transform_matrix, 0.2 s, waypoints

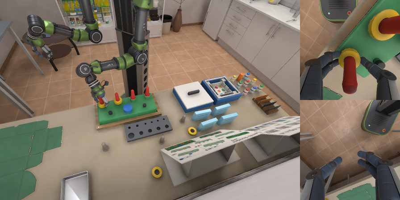R 396 -391 212, 0 0 -100, -37 93 0, 37, tips 0 -28 146, 12 27 147, -12 26 147. L 442 140 96, 0 0 -100, 10 99 0, 45, tips 0 31 145, 12 -30 147, -12 -32 147. Base. Camera 778 655 814, -56 -29 -78, -50 86 4
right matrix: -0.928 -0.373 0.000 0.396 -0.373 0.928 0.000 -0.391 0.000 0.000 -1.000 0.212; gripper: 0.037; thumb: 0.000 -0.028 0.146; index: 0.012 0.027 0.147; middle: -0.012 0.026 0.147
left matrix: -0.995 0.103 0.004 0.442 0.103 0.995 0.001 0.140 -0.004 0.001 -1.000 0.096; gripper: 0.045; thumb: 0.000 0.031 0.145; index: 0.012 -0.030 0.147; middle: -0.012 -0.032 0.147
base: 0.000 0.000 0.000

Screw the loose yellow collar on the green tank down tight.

right matrix: -0.928 -0.373 -0.001 0.397 -0.373 0.928 0.000 -0.391 0.001 0.000 -1.000 0.212; gripper: 0.038; thumb: 0.000 -0.029 0.146
left matrix: -0.849 0.529 0.003 0.442 0.529 0.849 -0.001 0.139 -0.003 0.001 -1.000 0.095; gripper: 0.029; thumb: 0.000 0.011 0.138; index: 0.012 -0.013 0.142; middle: -0.012 -0.014 0.142
